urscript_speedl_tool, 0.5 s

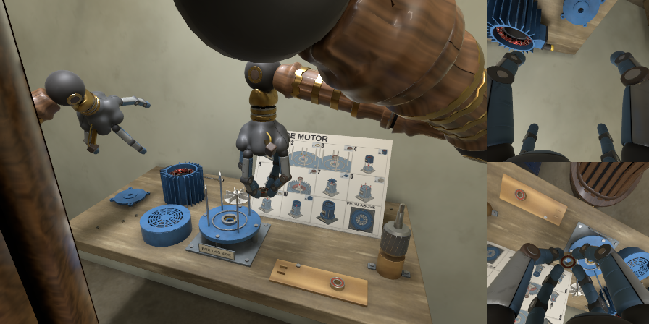R 43 357 669, 0 100 -1, -76 1 65, 30, tips 0 -24 178, 24 0 178, 0 26 178, -25 0 178. L -405 266 938, 4 57 82, -73 58 -37, 195, tips 0 110 179, 110 0 179, 0 -110 179, -110 0 179. Base. Camera 569, -1 39 92, 100 2 0

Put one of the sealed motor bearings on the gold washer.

speedl(in_tool([-0.002, 0.220, 0.022, 0.00, 0.00, -0.61]), a=5) # right
rq_move(235) # right
set_thumb([0.000, 0.000, 0.000]) # right
set_index([0.000, 0.000, 0.000]) # right
set_middle([0.000, 0.000, 0.000]) # right
set_ring([0.000, 0.000, 0.000]) # right
speedl(in_tool([-0.002, 0.002, 0.001, 0.00, 0.00, 0.00]), a=5) # left
rq_move(0) # left
set_thumb([0.000, 0.000, 0.000]) # left
set_index([0.000, 0.000, 0.000]) # left
set_middle([0.000, 0.000, 0.000]) # left
set_ring([0.000, 0.000, 0.000]) # left
set_base([0.000, 0.000, 0.000])
